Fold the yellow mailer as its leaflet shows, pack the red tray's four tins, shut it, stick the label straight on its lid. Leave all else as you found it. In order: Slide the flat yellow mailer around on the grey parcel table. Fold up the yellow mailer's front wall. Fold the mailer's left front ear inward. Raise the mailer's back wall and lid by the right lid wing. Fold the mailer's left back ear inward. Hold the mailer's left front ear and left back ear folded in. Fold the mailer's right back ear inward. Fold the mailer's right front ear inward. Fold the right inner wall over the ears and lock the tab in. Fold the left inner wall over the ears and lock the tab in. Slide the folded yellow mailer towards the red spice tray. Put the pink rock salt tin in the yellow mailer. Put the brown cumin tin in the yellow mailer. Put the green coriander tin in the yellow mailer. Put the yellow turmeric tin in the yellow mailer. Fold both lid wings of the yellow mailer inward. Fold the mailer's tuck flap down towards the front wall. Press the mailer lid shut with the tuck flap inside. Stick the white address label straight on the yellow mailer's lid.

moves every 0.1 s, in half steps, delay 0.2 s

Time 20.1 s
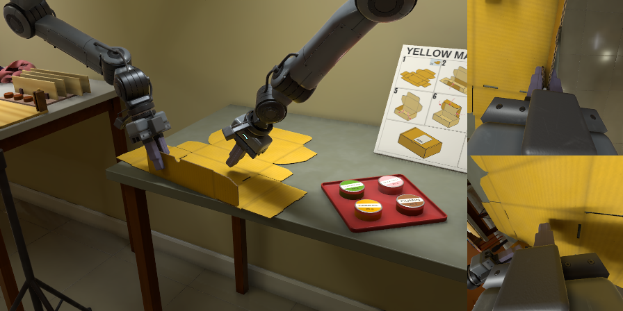C523 R493621524454581537563559449000e561515458 L449623521530592475435501424015e363532573

R582484515515506527531 L500502500
R582498515516506528500
R581504516516506528527 L500496500
R579506515515506529500 L497472498
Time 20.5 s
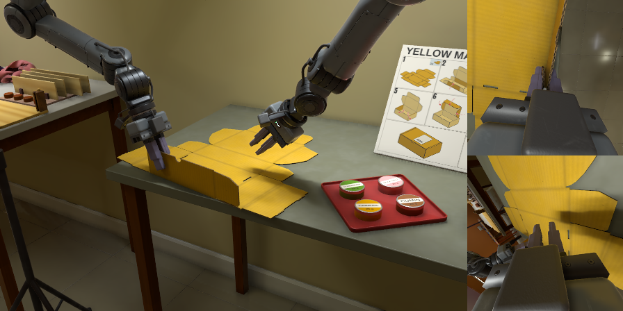C523 R510614526444570545551572453023e566507449 L450623521530592475435501424015e363532573

R578506517515506529513 L494442495
R577504518515506529500 L494420495e493478522
R577504518516506528512 L495410496
R575504517515506527500 L498412499
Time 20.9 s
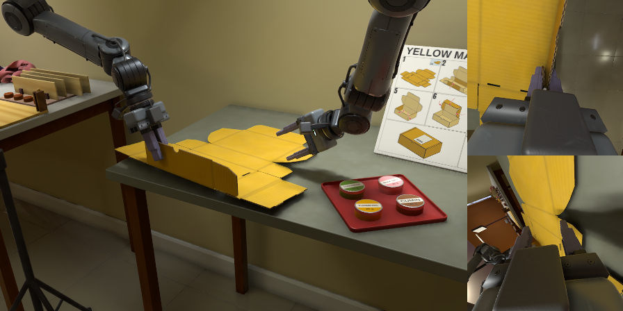C523 R528615530433550555532586460056e564512449 L449614520530592475435501424015e362531575

R569506512512506524500 L500420500
R547504508509504517500 L503422502
R520502503 L508422506
R494500511 L506444505
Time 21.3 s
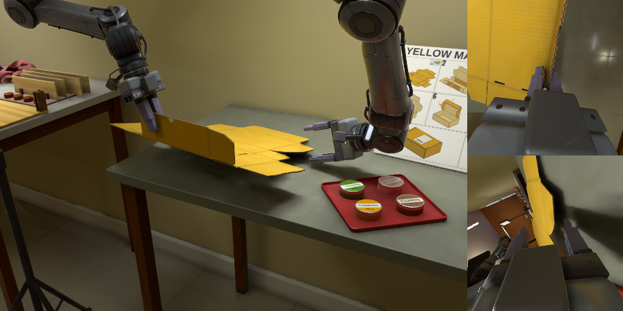C523 R543616533427530562513594469068e555523457 L449594520530592475435501424015e362527580

R473500525500502500496 L504476501
R458502536500500500500
R454502537500500500481
R459496537498502503500 L495502504496500499500
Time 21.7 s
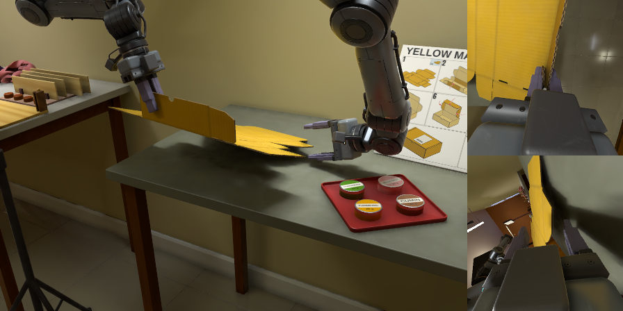C523 R540616537427528563511595470068e552525460 L450585521530592475435501424015e368526584

R463490532494502511481 L488500509492500494500
R460486532495502516500 L482498514489500489500
R453486535495504519483 L485496516489502484500
R452486533494504521500 L488496516491504483500
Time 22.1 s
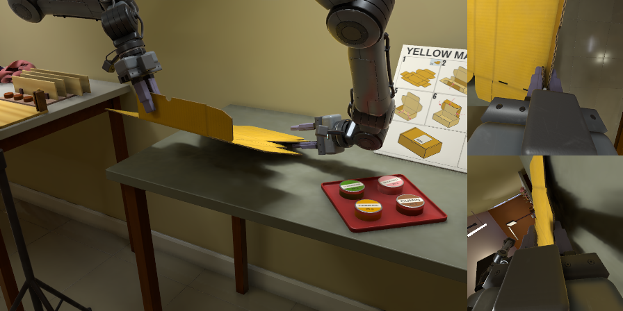C523 R532614545427526563506594467033e551526462 L447585522532590472436499423015e363523584

R457486533494504521500 L487498513489506484500
R473490525496502512500 L489500514493502490500
R490496510
R500498500499500502500 L500500500
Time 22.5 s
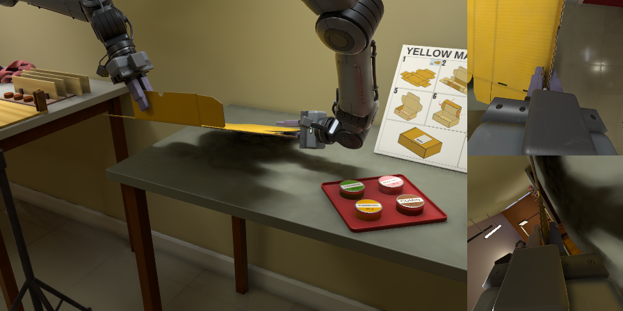C523 R523612552425518564491593464018e548529464 L444584526541584465435500424015e349512584

R501500498499500502482
hold
hold
hold
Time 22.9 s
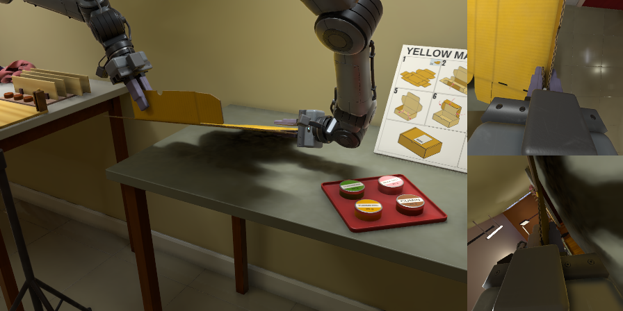C523 R522611552425518564490592463018e547529465 L444584526542584465435500424015e347510584

hold
hold
hold
hold
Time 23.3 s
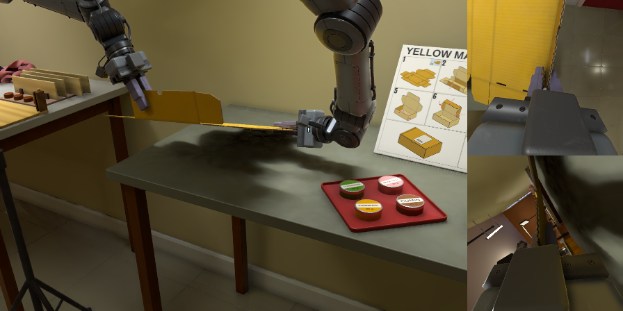C523 R522611552425518564490592463006e547529465 L444584526542584465435500424015e347510584

R503496502508500496500 L503518492500502503500
R505494504515498491500 L505536486504502505500
R505494504516498489500 L509540485505500504500
R502494504516498489500 L510540487505500504500
R499492504515498491500 L509542489504500505500
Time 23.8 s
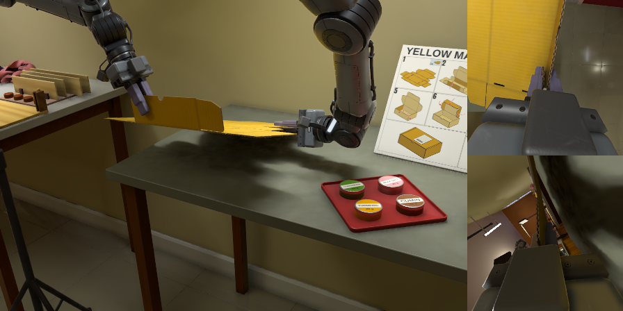C523 R523611553425517564494595468006e547529465 L444588525540585465435500424015e349514582

R500492503515498491500 L510542490503502502500
R499494502516498489500 L512542491503502502500
R496494502517498491500 L510542493505502504500
R496492502516498492500 L512542494505502504500
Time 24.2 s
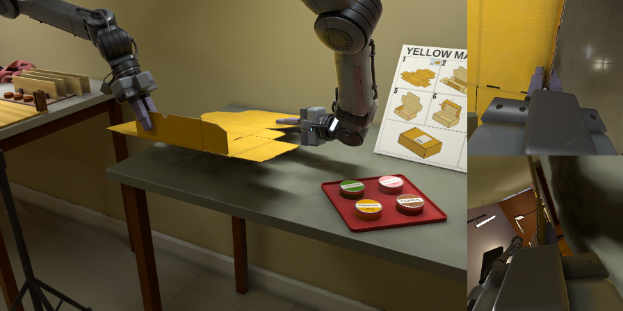C523 R524609553425515564502598480006e547529466 L446598522538587468435500424015e352520579

R494492501515498491500 L511544496505502504500
R494492501515498491500 L512544497
R494492501515498491500 L511542499504504501500
R493492500516498492500 L510542500505504504500
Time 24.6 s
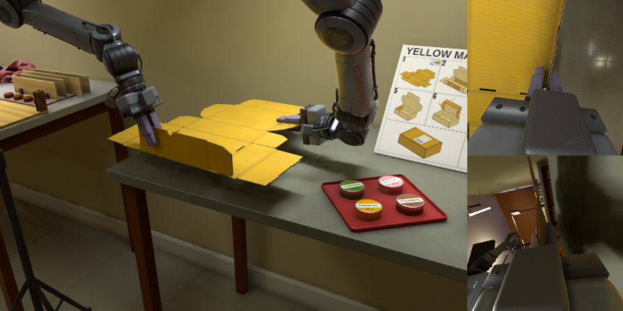C523 R524607554425512564509599492006e548529465 L447606521535589470436499423015e355526575

R491492498516498492500 L510546500505504506500e530522493
R490492497513498493500 L510546500504504508500e535524494
R490492497513498493500 L508544503505504509500
R488492496514498495500 L506530502
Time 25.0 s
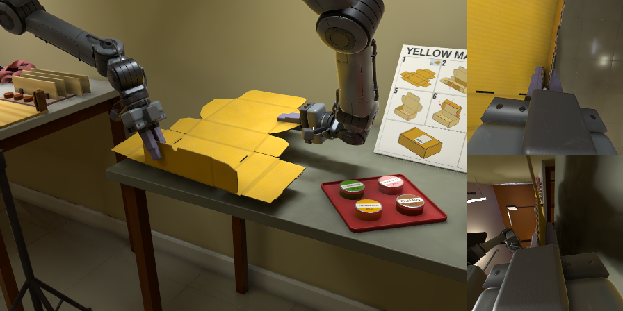C523 R525606553425510565519598507006e548529465 L449617521534590473436501423015e358530572

R488492496514498495500
R486492495513498493500
R486492495513498493500
R485494493514498495500
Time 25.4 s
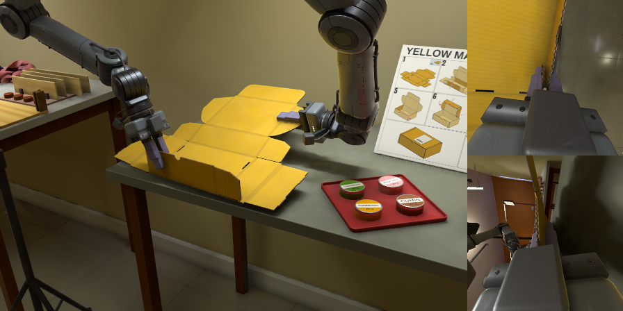C523 R525604552425508565527594519006e549528463 L449622521533591475436502423015e360532571

R483496492515498494500
R483496489515498494500
R481496488513498493500e497504500 L503504500499504502500
R480498490513496493500e497502500
